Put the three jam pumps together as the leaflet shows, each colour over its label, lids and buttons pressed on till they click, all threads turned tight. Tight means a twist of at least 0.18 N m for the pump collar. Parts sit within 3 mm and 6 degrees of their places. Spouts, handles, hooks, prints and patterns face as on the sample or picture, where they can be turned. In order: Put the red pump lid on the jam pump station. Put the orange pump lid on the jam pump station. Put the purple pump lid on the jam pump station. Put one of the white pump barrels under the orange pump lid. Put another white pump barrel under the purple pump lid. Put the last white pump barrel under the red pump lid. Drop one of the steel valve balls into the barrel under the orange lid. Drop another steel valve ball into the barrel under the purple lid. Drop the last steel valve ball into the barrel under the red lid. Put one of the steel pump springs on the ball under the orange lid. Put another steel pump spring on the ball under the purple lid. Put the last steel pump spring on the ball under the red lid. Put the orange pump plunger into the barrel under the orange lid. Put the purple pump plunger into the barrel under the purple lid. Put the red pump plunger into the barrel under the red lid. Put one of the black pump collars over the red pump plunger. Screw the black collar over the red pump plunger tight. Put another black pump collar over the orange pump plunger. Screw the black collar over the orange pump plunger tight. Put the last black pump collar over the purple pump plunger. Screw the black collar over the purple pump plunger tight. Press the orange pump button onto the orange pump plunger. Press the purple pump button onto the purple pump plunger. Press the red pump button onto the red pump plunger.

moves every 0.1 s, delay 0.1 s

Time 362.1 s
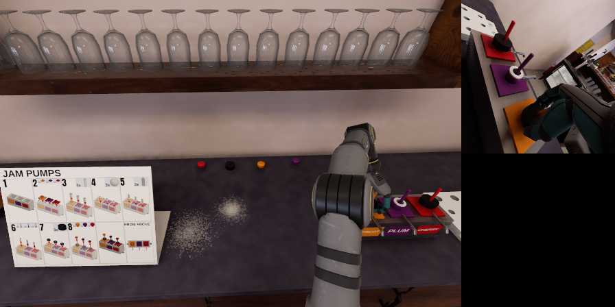C538 R608630355500600500548500412037t510515604i518564605m503565605e549573312

R500500500500519500500t510526493
R500501500500519500500
hold
hold
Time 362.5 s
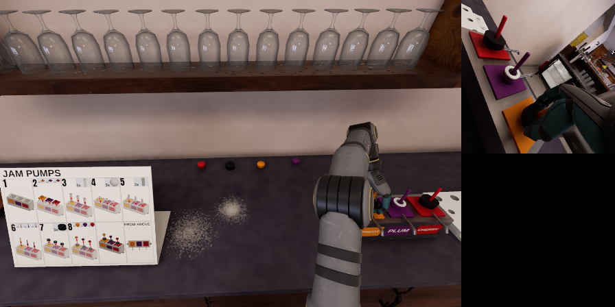C538 R608631355500600500534500406037t509515604i518564605m504565605e552577314

hold
R500500501t512526493
hold
hold
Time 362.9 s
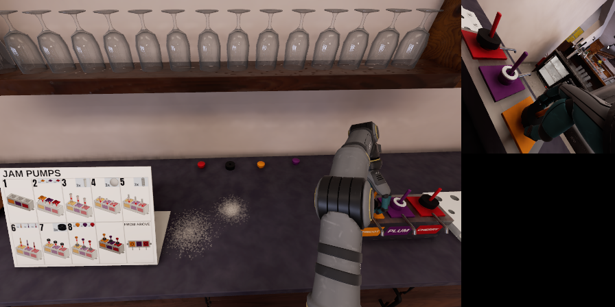C538 R608631355500600500532500405037t509515604i518564605m504565605e552578315

Rt513526492
hold
hold
R500500500500501500500t510520495i498488497m500492498
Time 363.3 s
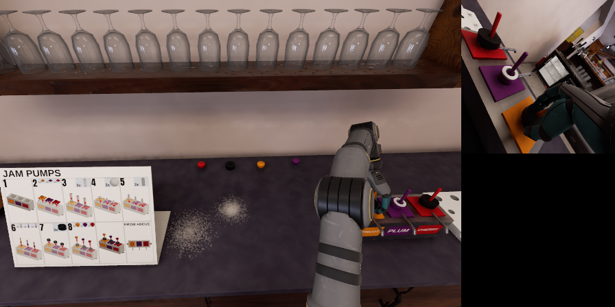C538 R608631355500600500533500405037t510515604i518564605m504566605e552578315

Rt503507499i499496499m500497499
Rt499499500i500501500m500501500
Rt499499500m500501500
Rt500498500i500502500m500501500
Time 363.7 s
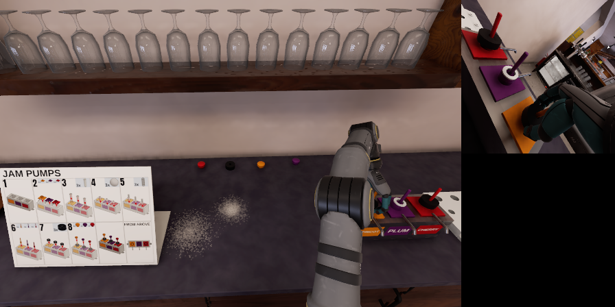C538 R608631355500600500532500405040t509514604i518565605m504567605e552578314

Rt501498500i500502500m500502500
Rt501493500i500505500m500506500
Rt502492500i499508500m500508500
Rt502494500i499505500m500505500
